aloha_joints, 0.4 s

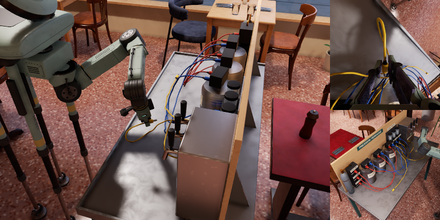R joints -46 116 83 116 -110 -107 -105, 618 -29 129, -2 39 -92, -57 75 33, 15. Torso joints 571. Base. Camera 978 -901 922, -24 75 -62, 95 30 0
[-0.795, 2.025, 1.441, 2.031, -1.916, -1.870, -1.840, 0.13, 0.571, 0.000, 0.000, 0.000]

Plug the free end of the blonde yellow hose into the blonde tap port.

[-0.416, 2.029, 1.543, 1.811, -1.870, -1.914, -1.711, 0.00, 0.570, 0.000, 0.000, 0.000]
